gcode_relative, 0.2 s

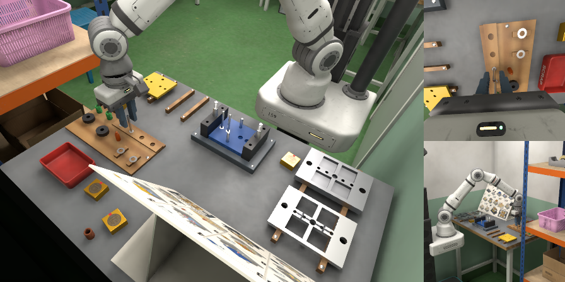R 549 -305 57, 0 0 -100, 100 0 0, 22. Camera 850 153 545, -57 -36 -74, -58 81 6

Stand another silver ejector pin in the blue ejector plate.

G91 G1 X0.0 Y0.0 Z0.0 A0.2 B-0.2 C0.2 S21.8
